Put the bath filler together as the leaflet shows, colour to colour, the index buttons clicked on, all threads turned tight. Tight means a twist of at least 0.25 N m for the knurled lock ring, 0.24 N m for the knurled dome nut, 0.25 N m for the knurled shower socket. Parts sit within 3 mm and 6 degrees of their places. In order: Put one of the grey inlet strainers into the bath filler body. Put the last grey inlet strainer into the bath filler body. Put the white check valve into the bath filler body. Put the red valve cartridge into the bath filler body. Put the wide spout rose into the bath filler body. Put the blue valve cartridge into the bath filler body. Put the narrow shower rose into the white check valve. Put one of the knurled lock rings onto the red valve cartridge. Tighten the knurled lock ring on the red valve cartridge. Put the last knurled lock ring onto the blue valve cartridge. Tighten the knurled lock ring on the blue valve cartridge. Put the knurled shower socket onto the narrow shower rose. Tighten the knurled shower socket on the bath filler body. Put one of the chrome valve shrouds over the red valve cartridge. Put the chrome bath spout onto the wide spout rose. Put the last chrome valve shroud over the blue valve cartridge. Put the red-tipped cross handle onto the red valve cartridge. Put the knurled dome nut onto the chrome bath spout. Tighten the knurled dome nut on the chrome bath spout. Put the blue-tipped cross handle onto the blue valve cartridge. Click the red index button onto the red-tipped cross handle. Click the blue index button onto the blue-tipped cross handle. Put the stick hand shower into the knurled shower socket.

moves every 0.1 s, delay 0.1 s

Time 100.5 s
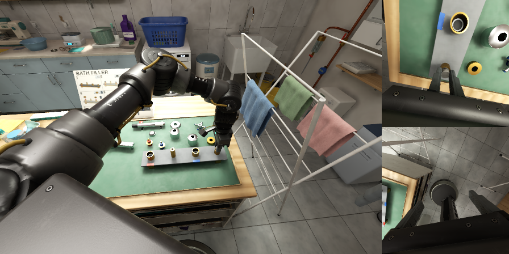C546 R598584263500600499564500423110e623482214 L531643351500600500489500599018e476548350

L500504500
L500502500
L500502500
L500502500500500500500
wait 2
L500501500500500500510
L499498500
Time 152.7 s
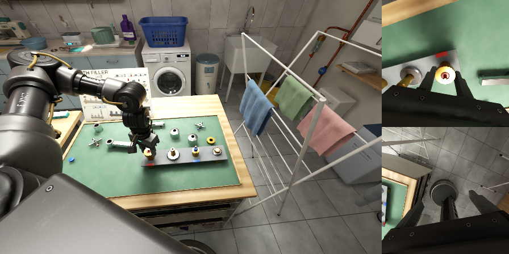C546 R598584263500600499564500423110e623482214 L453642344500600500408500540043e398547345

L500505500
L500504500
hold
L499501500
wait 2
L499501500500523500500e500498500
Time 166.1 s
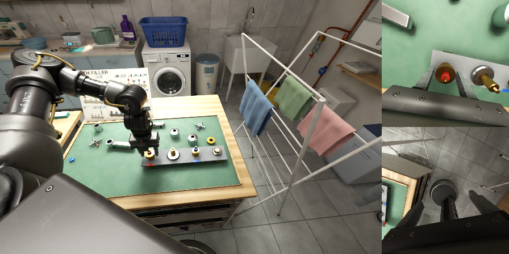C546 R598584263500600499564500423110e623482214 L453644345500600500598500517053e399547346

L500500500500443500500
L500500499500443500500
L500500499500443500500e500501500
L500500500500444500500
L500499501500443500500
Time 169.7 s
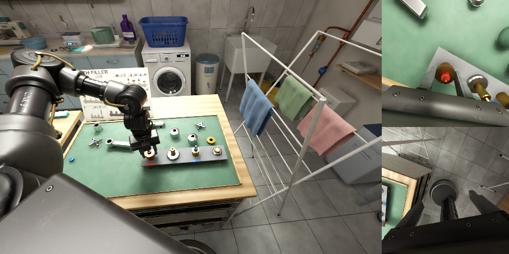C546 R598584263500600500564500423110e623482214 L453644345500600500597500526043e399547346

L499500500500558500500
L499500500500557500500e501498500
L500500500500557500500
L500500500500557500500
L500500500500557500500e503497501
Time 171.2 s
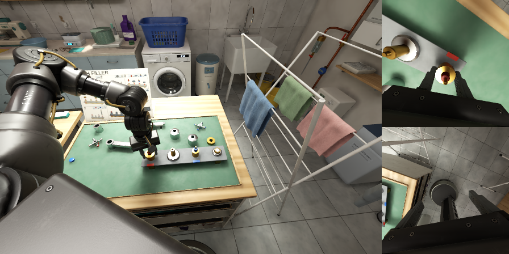C546 R598584263500600499564500423110e624482214 L453645345500600500404500472043e400546346

hold
hold
L500500500500499500510
hold
hold
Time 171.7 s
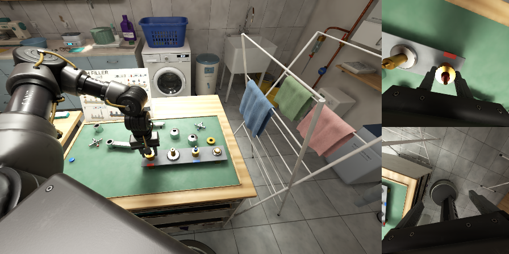C546 R598584263500600499564500423110e624482214 L453645345500600500402500483046e400546346

hold
L499499500500497500500
L500499500500478500500e501498500
L500500500501457500500
L500500499500447500500
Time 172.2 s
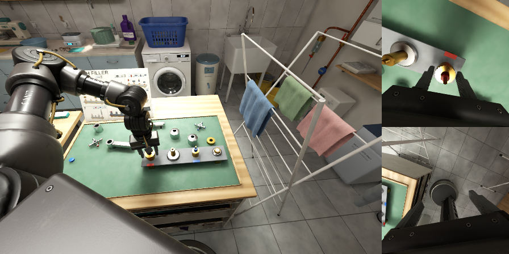C546 R598584263500600499564500423110e624482214 L453645345500600500405500470053e400545346

L500500499500445500500e499499500
L500500500500445500500
L500500500500446500500
L500500500500445500500
L500500500500445500500e500499500
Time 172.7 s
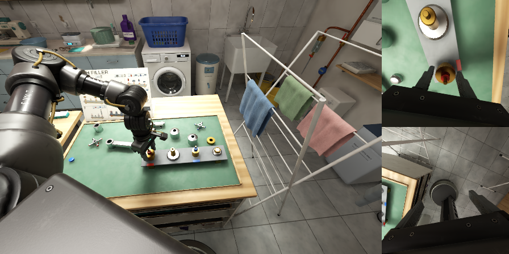C546 R598584263500600499564500423110e623482214 L453645345500600500473500404053e400545346

L500500500501445500500
L500499500501446500500
L500500499500445500500
L500500500500448500500
L500500500500467500500
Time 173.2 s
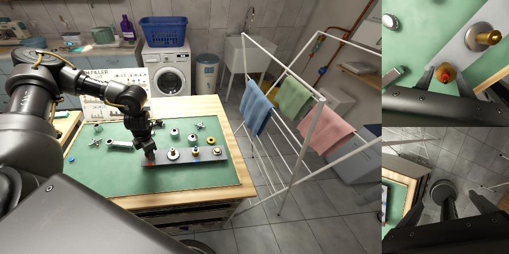C546 R598584263500600499564500423110e623482214 L453644345500600500567500426053e400546346

hold
L500500500500498500500e500498500
L500500500500500500460e500497500
L500499500500500500460e500498500
L500499500500501500460e499499500
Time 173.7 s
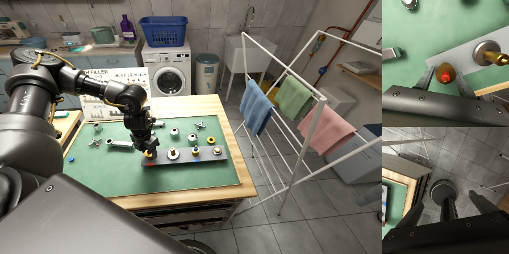C546 R598583263500600499564500423110e623482213 L453644345500600500586500449053e399546346

L500500500500500500460e499500500
L500500500500504500490e500500500
L500500500500523500490e502498501
L500500500500544500490
L500500500500555500500
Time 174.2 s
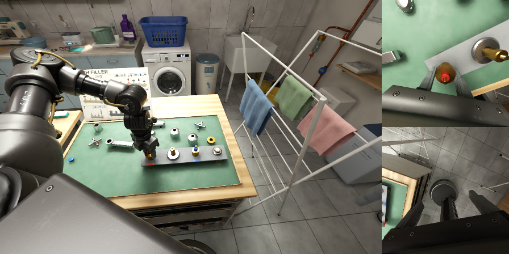C546 R598584263500600499564500423110e623482214 L453645345500600500578500438043e400546346

L500500500500557500500
L500500500500557500500e501498500
L500500500500555500500
L500500500500548500500
L500500500500539500500
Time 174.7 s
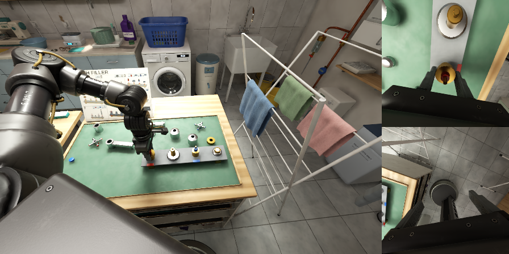C546 R598584263500600499564500423110e623482214 L453644345500600500488500401043e400546346

L500500500500529500500e500498500
L500500500500520500500
L500500500500511500500
hold
hold
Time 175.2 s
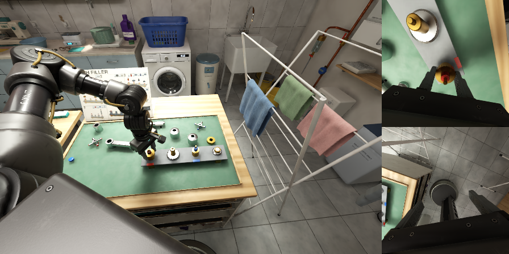C546 R598583263500600499564500423110e623482214 L453644345500600500445500417043e400545346

L500500500500502500510
L500500500500502500509
hold
hold
L500498499
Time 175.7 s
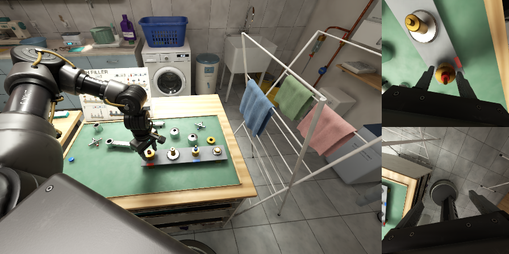C546 R598583263500600499564500423110e623482214 L453644345500600500443500418053e400545346

L500487499
L500475500
L501468501
L502468500500499500514e499478496
L507474502500497500500
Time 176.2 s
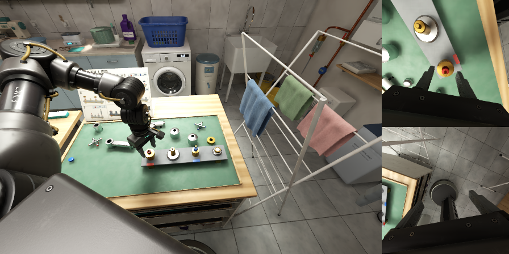C546 R598583263500600499564500423110e623482214 L453635345500600500443500418052e398540344

L512483505500495500500
L517491508500491501500
L520495509500488501500
L524497510500485500500
L527498511500483499500
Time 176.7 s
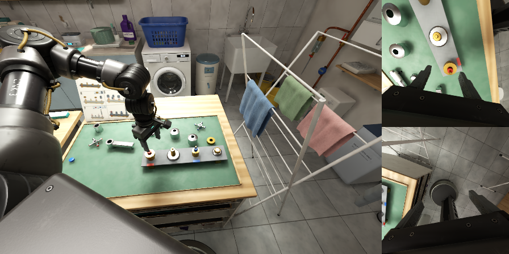C546 R598584263500600499564500423110e624482214 L460628347500600500454500411066e405534346

L528499511500482500500
L529499512500482500500
L529499512500482500500
L529500512500481500500
L529500512501481499500
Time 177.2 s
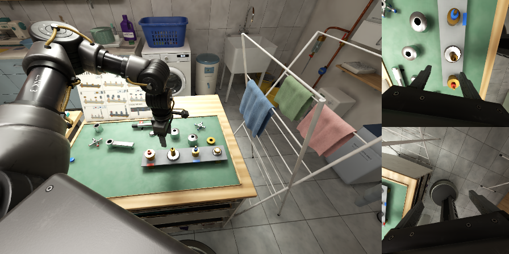C546 R598584263500600499564500423110e623482214 L475627354500600500485500401066e419533351

L529500512501481499500
L528501512500482500500e529499504
L528501512500482500500
L529501512500482500500
L528502511500482500500
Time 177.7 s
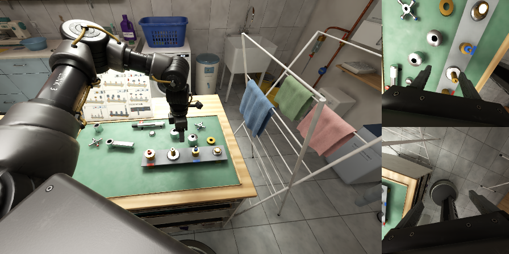C546 R598584263500600499564500423110e623482214 L490627360500600500520500402066e435533354

L528504511501482500500
L528506512501481500500
L529511512500481499500
L529516512500482499500
L528520512501482500500
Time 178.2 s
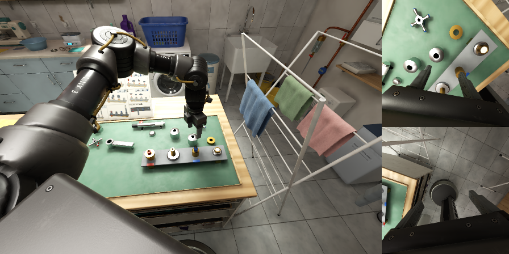C546 R598584263500600500564500423110e623482214 L505630366500600500552500415066e450538355

L527522512501482500500
L526522511501483500500
L524521510501485500500
L521523509500489500500
L518524508500492499500
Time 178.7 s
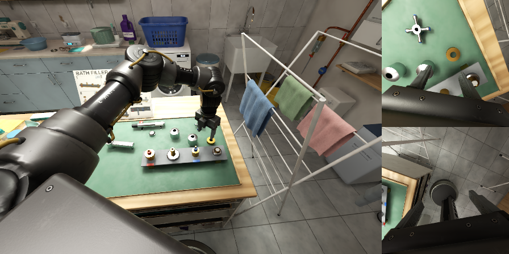C546 R598584263500600499564500423110e623482214 L519641372499600500576500435066e467548353

L513521506
L509516504501498500500
L504509502
hold
hold
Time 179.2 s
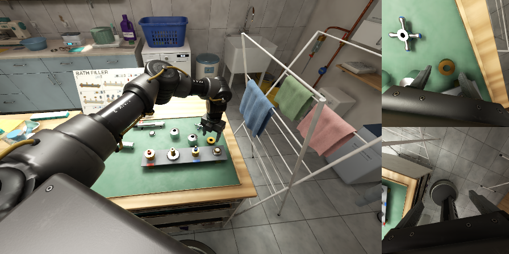C546 R598584263500600499564500423110e623482214 L526651375500600500581500442066e476556350

L500499500
hold
hold
hold
L501506500
L503513500
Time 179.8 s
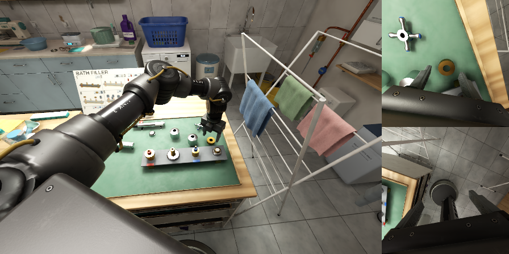C546 R598584263500600499564500423110e623482214 L526651375500600500581500442066e476556350

L503516500
L502515500
L500511500
L499507500
L499504499
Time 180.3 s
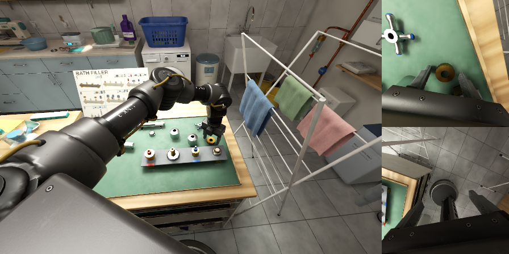C546 R598584263500600499564500423110e623482214 L527658375500600500581500442066e479561348

hold
L500500500
L500499500500500500460
L500499500500500500460
L500500500500500500460
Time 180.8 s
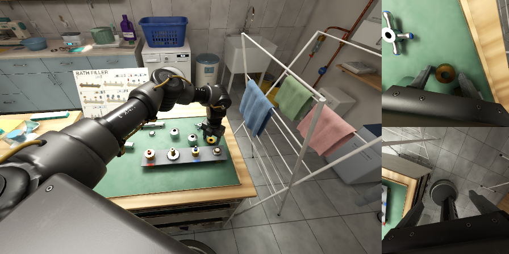C546 R598584263500600499564500423110e623482214 L527659375500600500581500442061e479562348

L500500500500500500460
L500500500500500500490
L500500500500500500490
L500500500500500500490
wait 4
L499488499
L498475498500499500500
L495466495500496500500
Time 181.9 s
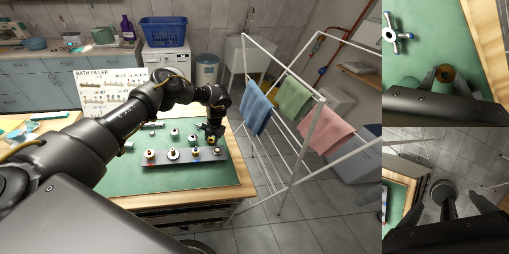C546 R598584263500600499564500423110e623482214 L527657375500600500581500442043e478561348

L492464490500493500500
L488467486500489500500e478473508
L486471483499486500500e478472506
L484474481499484500500e477474505
L482475479499482500500e476476504
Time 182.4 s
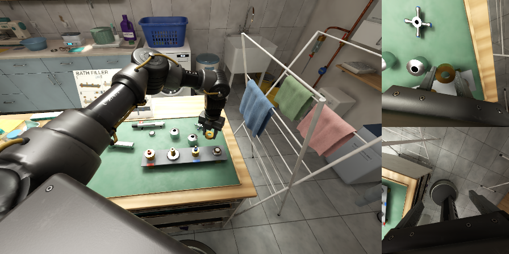C546 R598584263500600499564500423110e623482214 L522640369500600501589500455043e468547352

L482476478499481500500e476478503
L481480478499482500500e479479501
L482487479500482500500e483483500
L482495479500482500500e483492501
L483501480499483500500
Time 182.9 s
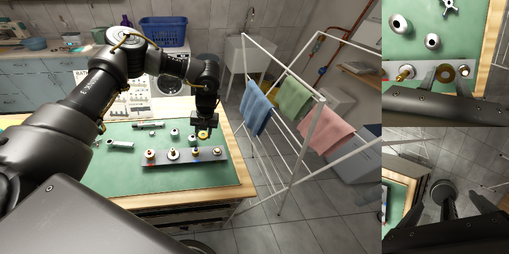C546 R598584263500600499564500423110e623482214 L513629358500600501599500487043e456536354

L485504483499486500500
L488506486499490500500
L491506489500493500500
L495504494
hold
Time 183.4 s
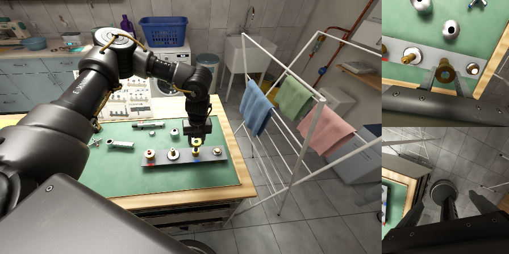C546 R598584263500600499564500423110e624482214 L505631350501600500600499510043e449538355

hold
hold
hold
L500501499
L500503499
L500505499
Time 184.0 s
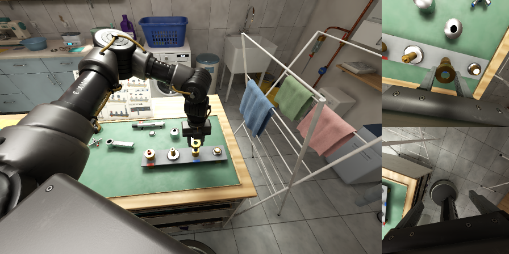C546 R598584263500600499564500423110e623482214 L505632349500600500599500510043e449538355

L500506500
L500505500
L500504500
L500504500
L500505500
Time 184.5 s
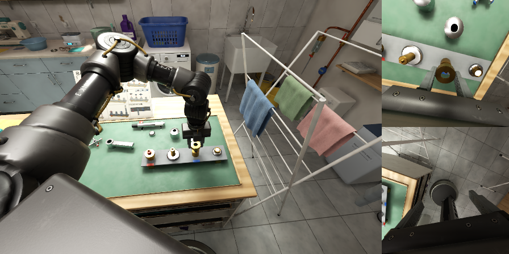C546 R598584263500600499564500423110e623482214 L505635349500600500599500510043e450540355

L500505500
L500505500
L500505500
L500505500
L500506500
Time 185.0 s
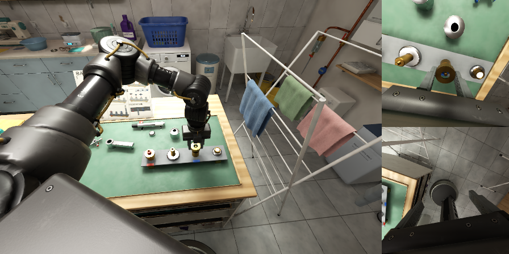C546 R598584263500600499564500423110e623482214 L505638349500600500599500510043e450543355

L499506500
L499506500
L500505500
L500505500
L500505500
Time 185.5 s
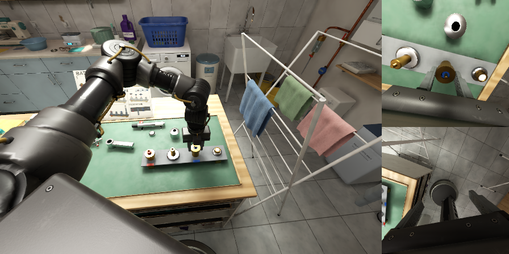C546 R598584263500600499564500423110e623482214 L505641349500600500599500510043e450545355

L500506500
L500506499
L500505499
L500503500
L500500500
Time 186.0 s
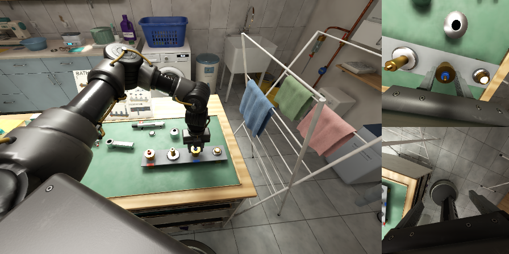C546 R598584263500600499564500423110e623482214 L505643349500600500599499511043e451547356

hold
hold
L499500500
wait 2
L499500500500522500500
L499500500500545501500
L499500500500556501500
L499500500500556501500e505490499
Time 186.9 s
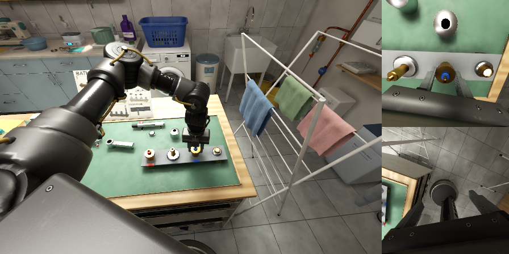C546 R598584263500600499564500423110e623482214 L505643349500600500598500479043e451546356

L499500500500556501500
L499500500500556500500
L499500500501556500500e505488498
L499500500501557500500
L499500500501556501500
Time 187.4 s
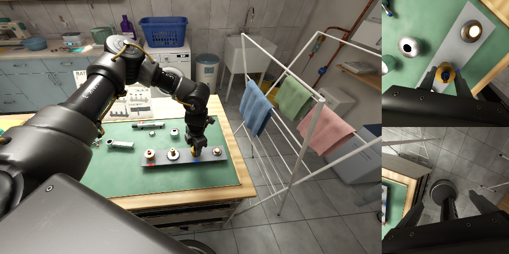C546 R598584263500600499564500423110e623482214 L505644349501600500532500405043e453541355

L499500500501556501500
L499500500501556500500
L499500500501556500500e503498499
L499500500501556500500
L499500500500557500500
